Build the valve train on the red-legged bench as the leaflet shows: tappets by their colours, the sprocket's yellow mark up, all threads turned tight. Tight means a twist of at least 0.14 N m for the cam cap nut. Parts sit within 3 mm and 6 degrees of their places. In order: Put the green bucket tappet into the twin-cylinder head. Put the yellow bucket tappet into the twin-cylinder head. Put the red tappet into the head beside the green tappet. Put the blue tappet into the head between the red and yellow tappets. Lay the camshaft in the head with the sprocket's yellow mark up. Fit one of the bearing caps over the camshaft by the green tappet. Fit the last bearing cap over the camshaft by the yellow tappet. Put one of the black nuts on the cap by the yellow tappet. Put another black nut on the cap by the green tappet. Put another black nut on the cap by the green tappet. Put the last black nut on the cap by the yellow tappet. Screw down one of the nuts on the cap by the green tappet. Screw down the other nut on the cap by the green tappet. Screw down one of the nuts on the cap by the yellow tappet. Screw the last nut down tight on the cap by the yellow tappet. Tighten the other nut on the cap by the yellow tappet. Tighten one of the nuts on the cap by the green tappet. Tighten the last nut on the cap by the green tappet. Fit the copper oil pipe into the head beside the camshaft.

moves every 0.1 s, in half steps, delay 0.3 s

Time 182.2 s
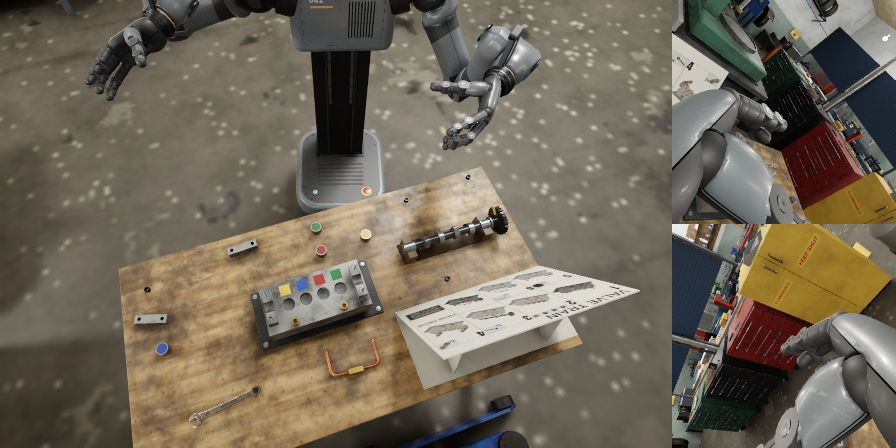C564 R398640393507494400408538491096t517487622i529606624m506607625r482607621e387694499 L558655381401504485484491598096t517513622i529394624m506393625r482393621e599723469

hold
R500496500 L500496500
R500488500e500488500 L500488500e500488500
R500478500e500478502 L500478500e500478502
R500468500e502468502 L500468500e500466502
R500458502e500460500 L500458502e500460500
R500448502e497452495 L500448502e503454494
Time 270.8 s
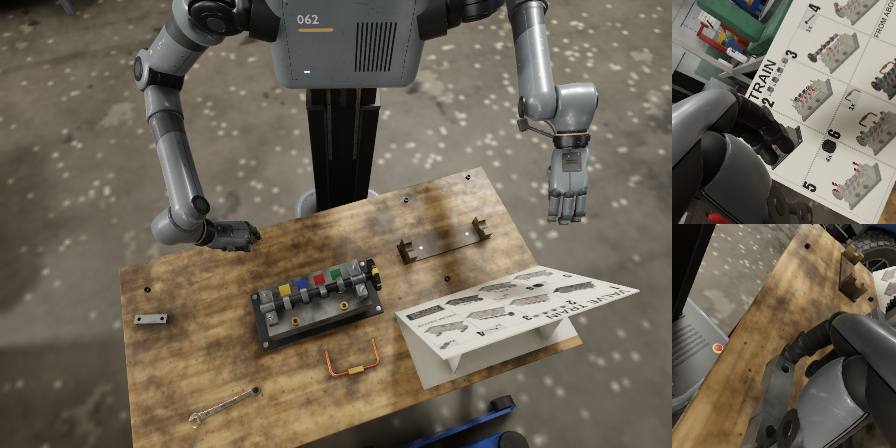C564 R442737345500600500598500519051t516500624i528592627m506545564r487542557e404665419 L624694347524594476520519596046t517484623i526422624m506422625r485422621e605637468

R576434471500548498500e530524514
R577448469500548498500e539532509
R574460471500550498500
R574466471500550498500
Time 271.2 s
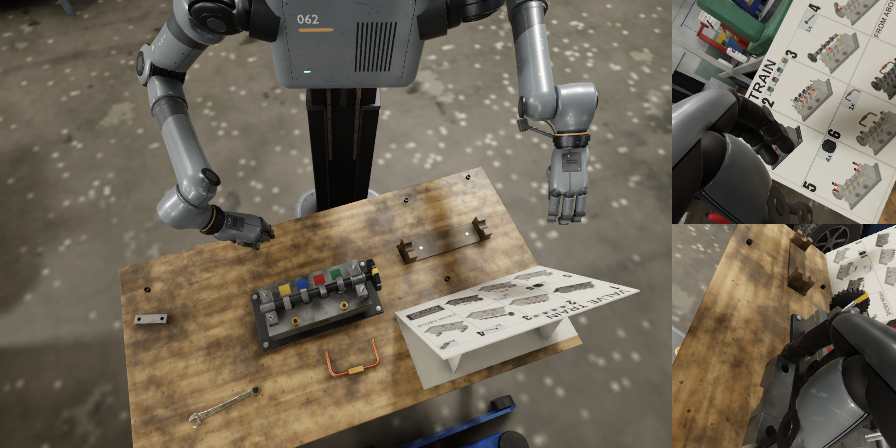C564 R456720339500600500599500490051t516500624i528592627m506545564r487542557e407667422 L624694348524594476520519596046t517484623i526422624m506422625r485422621e605637468

R574472473500550498500
R572476472498548500500
R574480471498550500500
R574484471500550500500
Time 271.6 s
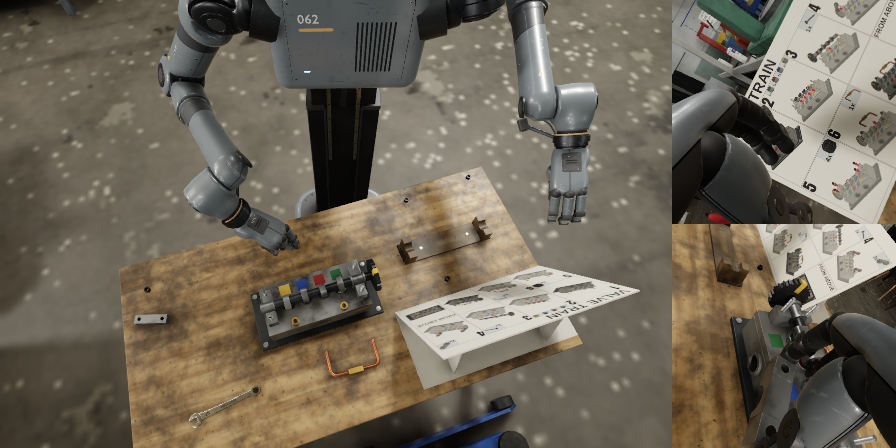C564 R470713334500600501591500459051t516500624i528592627m506545564r487542557e414672423 L624694347524594476520519596046t517484623i526422624m506422625r485422621e605637468

R574488473500550500500e591536494
R574490473498550500500
R574494471498550498500e582522482
R574498471500548500500e555516465
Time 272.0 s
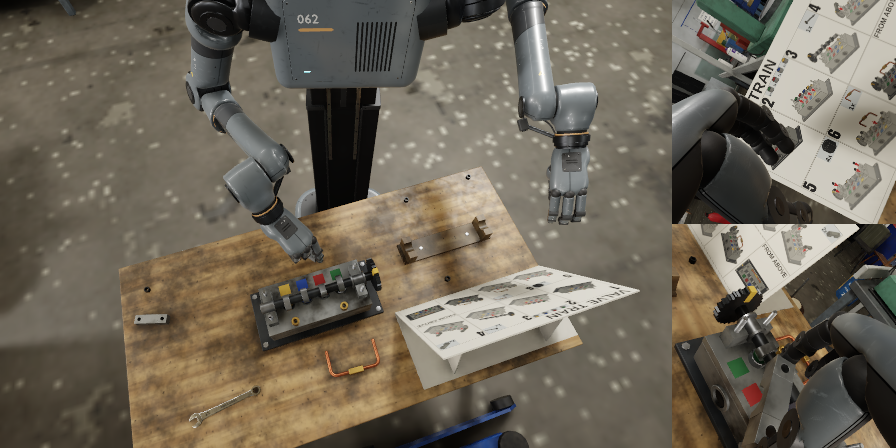C564 R487709327500600501567500426051t516500624i528592627m506545564r487542557e432682421 L624694347524594476520519596046t517484623i526422624m506422625r485422621e605637468

R576504471500548500500t503512501r500501499e540512448
R581510470500548500500e530508434
R570518474500540498500e520504435
R550530483498526498500e503500448
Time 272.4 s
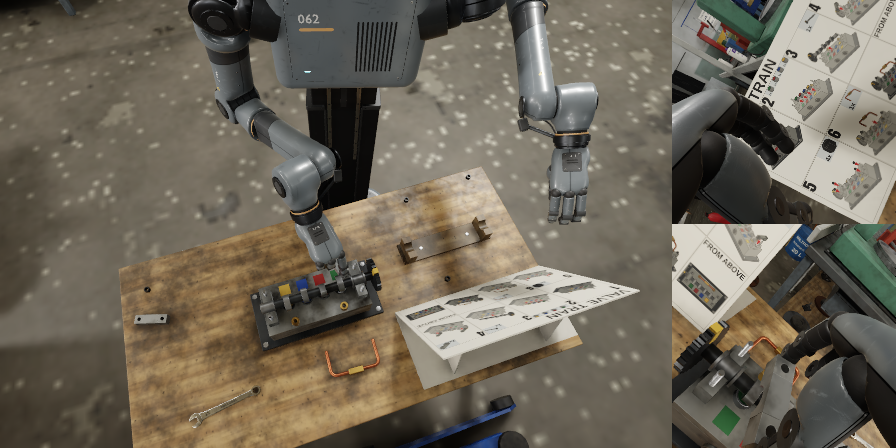C564 R502709322500600500540500408051t516500624i528592627m506545564r487542557e444685417 L624694348524594476520519596046t517484623i526422624m506422625r485422621e605637468

R526532492498512500500e493498470
hold
R498502500500500498500
R498500500
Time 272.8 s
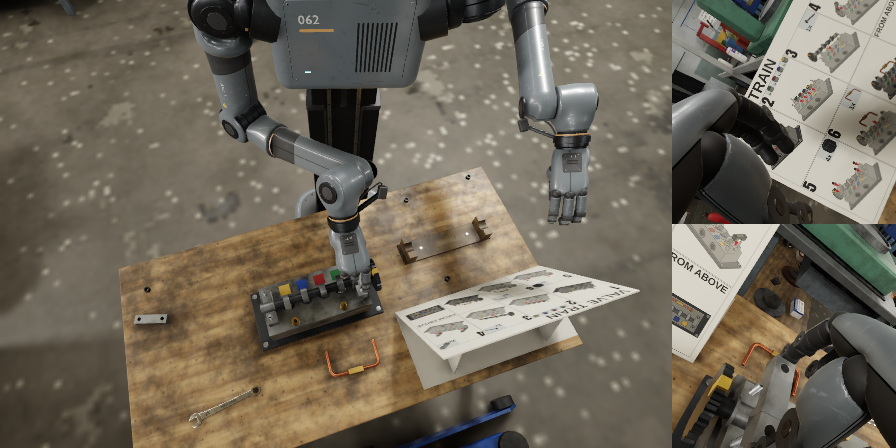C564 R515715316500600499516499401052t518500624i528592627m506545564r486543556e448686402 L624694347524594476520519596046t517484623i526422624m506422625r485422621e605637468

hold
R500500500
R496502499502498500500t500512501e486498487
R492502499504496501500e482498485
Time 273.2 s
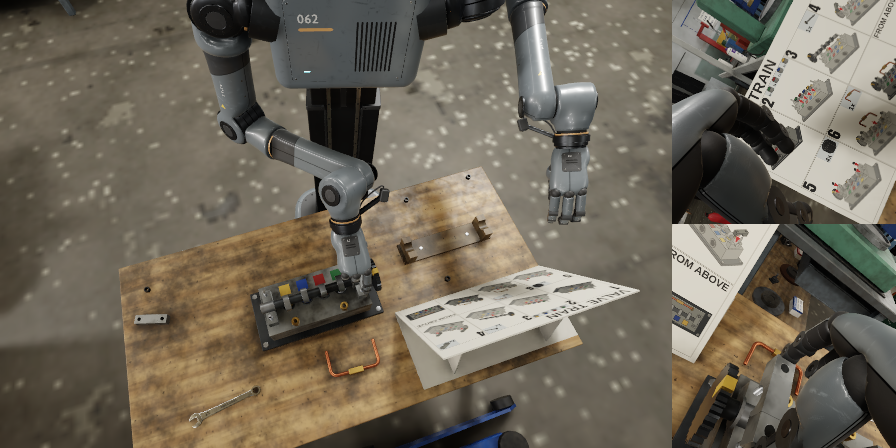C564 R515715316501600499516499401052t518500624i528592627m506545564r486543556e448686402 L624694348524594476520519596046t517484623i526422624m506422625r485422621e605637468

Re490498490
R498498500500500500500
hold
hold
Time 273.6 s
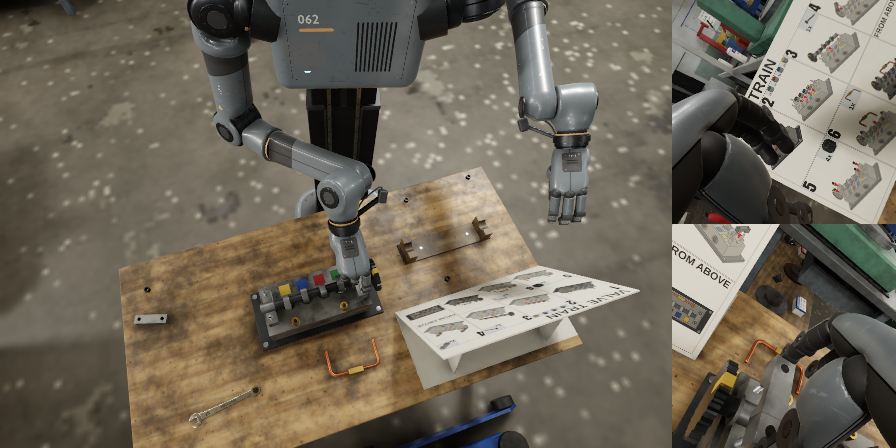C564 R514715316501600501517501402051t516500624i528592627m506545564r486543556e446686400 L624694347524594476520519596046t517484623i526422624m506422625r485422621e605637468

R502504502500502500500e497500495
R502506500500504500500e494498491
R502506500e495498493
R500508500
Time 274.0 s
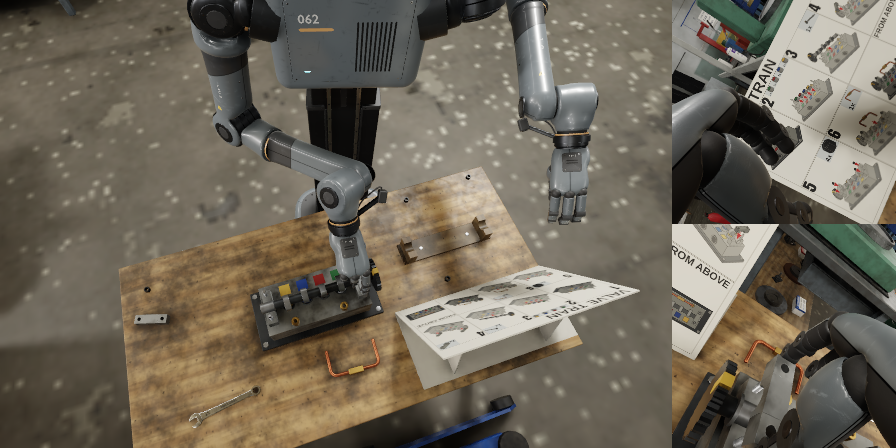C564 R514716316501600501517501401051t516500624i528592627m506545564r486543556e445686400 L624694348524594476520519596046t517484623i526422624m506422625r485422621e605637468

R500512500
R500516500
R500516500
R500516500
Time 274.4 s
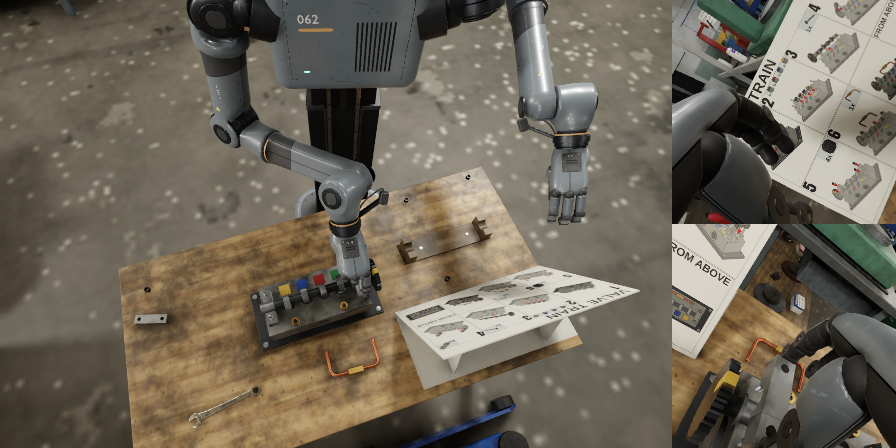C564 R514718316500600501515501401051t516500624i528592627m506545564r486543556e445685399 L624694347524594476520519596046t517484623i526422624m506422625r485422621e605637468

R500516502
R500514502
R502514500
R502516500
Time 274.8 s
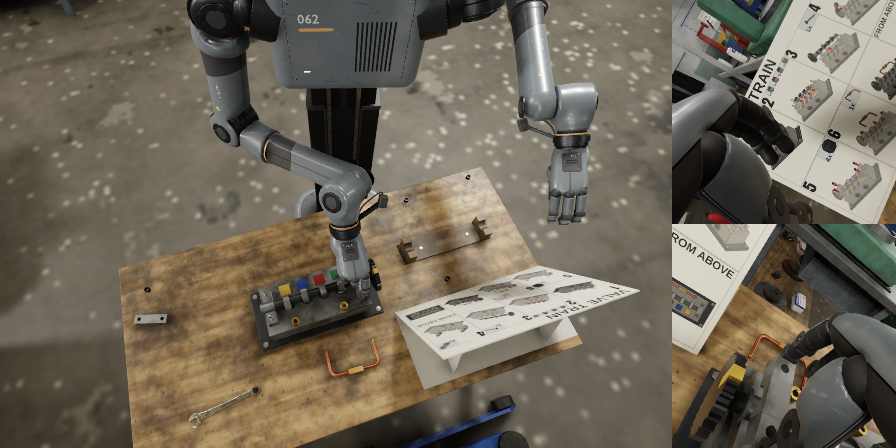C564 R514721316500600501515501401051t516500624i528592627m506545564r486543556e444685400 L624694347524594476520519596046t517484623i526422624m506422625r485422621e605637468

R500516500t503511501i499488501
R500514500
hold
R502502502
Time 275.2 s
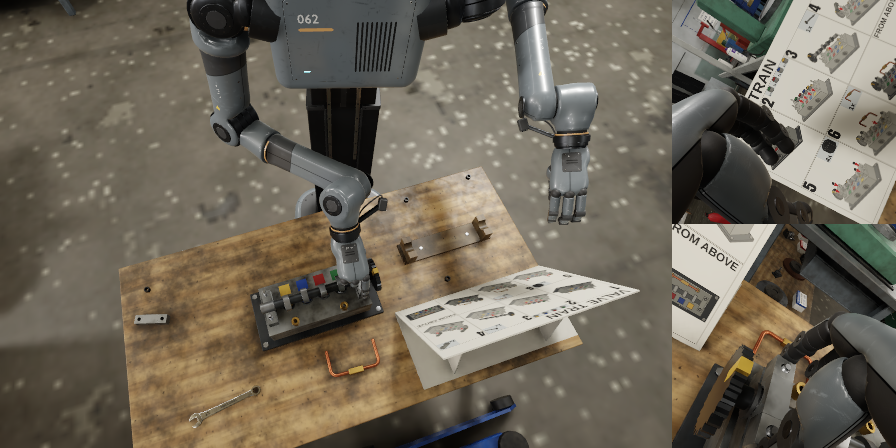C564 R514725316500600501515501401051t516500624i528592627m506545564r486543556e444685400 L624694347524594476520519596046t517484623i526422624m506422625r485422621e605637468

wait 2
Rt502508501i499491501
Rt501503500i500497500
Rt500499500i500501500
Rt500499500i500501500
R500500500t500498500i500501500
Rt500498500i500501500
Rt500496500i500502500
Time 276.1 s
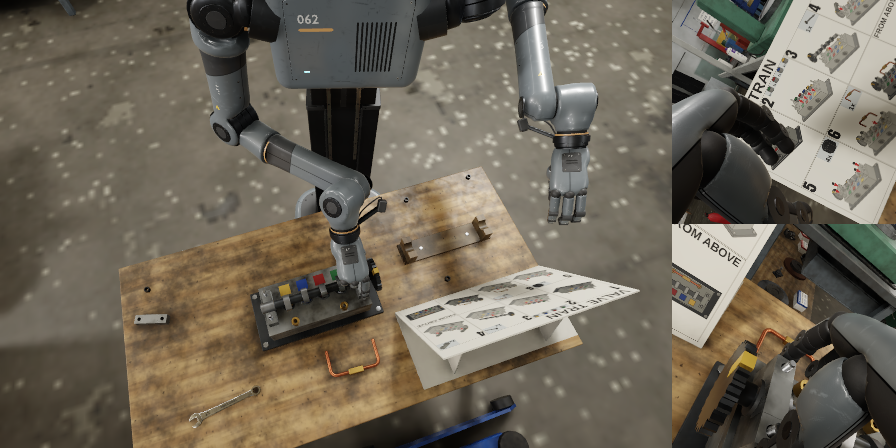C564 R514726316501600501515501401055t516498624i528595627m506545564r486543556e444685401 L624694347524594476520519596046t517484623i526422624m506422625r485422621e605637468

R500500500i500502500
hold
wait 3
R500496500
R500474500
